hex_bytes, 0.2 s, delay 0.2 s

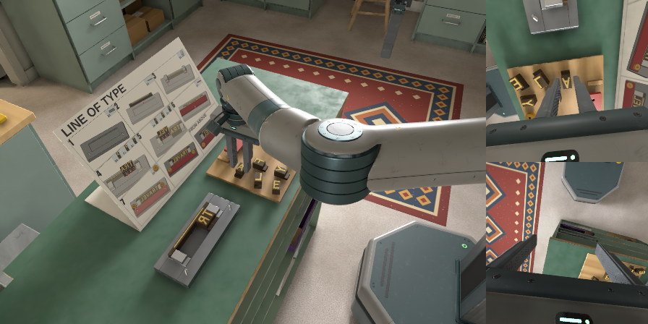R 375 509 888, 0 100 0, -37 0 -93, 128. L -28 714 635, 0 100 0, -88 0 47, 29. Camera 1604, -2 74 67, 100 3 0

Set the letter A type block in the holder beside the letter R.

8008008008008008000008027FE808800800800FFA
